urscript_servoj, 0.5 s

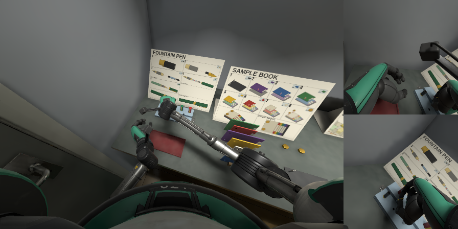R joints 32 8 -55 90 -10 -69 54, 520 48 60, 21 0 -98, 97 10 21, 0, tips 17 37 106, 19 54 108, 7 44 64, -10 42 57, -22 42 52. L joints -18 14 -32 118 -62 -63 145, 416 136 74, 83 -26 -49, -29 -96 0, 20, tips 15 -30 124, 24 -64 126, 6 -65 125, -10 -40 66, -21 -39 60. Torso joints 324. Base. Head 1 50. Camera 98 1 572, 60 1 -80, 2 -100 0
servoj([0.5597, 0.1480, -0.9667, 1.5670, -0.1801, -1.1987, 0.9354]) # right
rq_move(255) # right
set_thumb([0.017, 0.037, 0.106]) # right
set_index([0.019, 0.054, 0.108]) # right
set_middle([0.007, 0.044, 0.064]) # right
set_ring([-0.010, 0.042, 0.057]) # right
set_little([-0.022, 0.042, 0.052]) # right
servoj([-0.3135, 0.2437, -0.5635, 2.0598, -1.0835, -1.0966, 2.5296]) # left
rq_move(203) # left
set_thumb([0.015, -0.030, 0.124]) # left
set_index([0.024, -0.064, 0.126]) # left
set_middle([0.006, -0.065, 0.125]) # left
set_ring([-0.010, -0.040, 0.066]) # left
set_little([-0.021, -0.039, 0.060]) # left
set_torso([0.324])
set_base([0.000, 0.000, 0.0000])
set_head([0.0178, 0.8742])

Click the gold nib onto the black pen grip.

servoj([0.6592, 0.2423, -0.9772, 1.5716, 0.2092, -1.0005, 0.5509]) # right
set_thumb([0.018, 0.040, 0.104]) # right
set_index([0.020, 0.050, 0.106]) # right
set_middle([0.007, 0.045, 0.064]) # right
set_ring([-0.010, 0.043, 0.057]) # right
rq_move(202) # left
set_thumb([0.015, -0.029, 0.124]) # left
set_index([0.024, -0.064, 0.125]) # left
set_middle([0.007, -0.065, 0.125]) # left
set_base([0.000, 0.000, -0.0003])
set_head([0.0165, 0.8742])
